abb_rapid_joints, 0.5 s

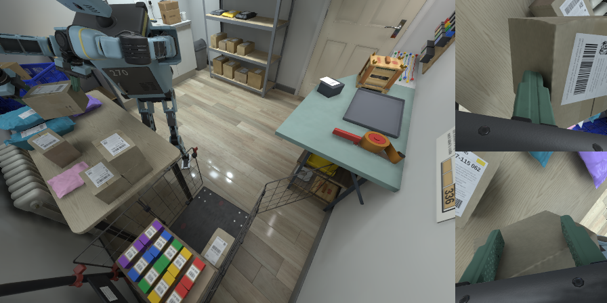R joints 145 60 -115 110 116 -111 123, 372 -357 1085, -38 -16 -91, -89 -22 41, 66. L joints 127 -1 -83 111 -95 72 -61, 320 -166 1096, 19 -43 -88, 1 -90 44, 0. Torso joints 445. Base. Camera 1087 543 1490, -64 2 -77, 5 100 -2
T_ROB_R: MoveAbsJ [145.0,60.0,-114.8,110.2,116.4,-110.8,123.3], vmax, fine, tool0;
T_ROB_R: g_MoveTo 66.0;
T_ROB_L: MoveAbsJ [126.5,-0.7,-83.3,111.2,-95.4,71.7,-60.9], vmax, fine, tool0;
T_ROB_L: g_MoveTo 0.0;
Set_torso [445.2];
Set_base [0.0,0.0,0.0];

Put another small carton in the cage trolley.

T_ROB_R: MoveAbsJ [145.1,59.7,-114.7,110.6,116.7,-110.8,123.7], vmax, fine, tool0;
T_ROB_R: g_MoveTo 65.7;
T_ROB_L: MoveAbsJ [126.5,-0.7,-83.2,111.3,-96.1,71.2,-60.8], vmax, fine, tool0;
T_ROB_L: g_MoveTo 0.3;
Set_base [7.3,8.3,1.1];
